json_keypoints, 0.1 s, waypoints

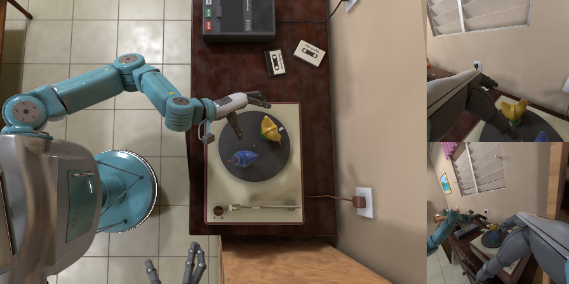R 459 -108 338, -18 79 -59, 93 33 17, 96, tips 15 -12 123, 21 106 124, 4 106 125. L 675 222 231, 61 -37 -70, -65 -74 -17, 96, tips 15 11 123, 22 -105 125, 4 -104 126. Camera 558 76 1015, 1 11 -99, 100 -3 0
{"right": {"points": [479.9, -202.2, 409.0, 405.0, -127.1, 328.2, 512.6, -88.5, 347.7], "thumb": [15.0, -12.0, 123.1], "index": [21.2, 105.6, 124.3], "middle": [4.0, 106.3, 125.3]}, "left": {"points": [601.7, 265.9, 314.8, 637.4, 178.5, 220.8, 712.3, 264.8, 240.5], "thumb": [14.9, 10.8, 123.5], "index": [21.6, -104.8, 124.6], "middle": [3.6, -103.7, 125.7]}}

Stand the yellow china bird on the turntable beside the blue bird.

{"right": {"points": [479.8, -202.0, 408.9, 405.0, -127.0, 328.1, 512.6, -88.3, 347.7]}, "left": {"points": [577.4, 264.0, 335.3, 612.7, 176.4, 241.2, 687.8, 262.6, 260.7], "thumb": [14.9, 12.4, 123.6], "index": [21.5, -104.7, 124.7], "middle": [3.7, -106.0, 125.6]}}
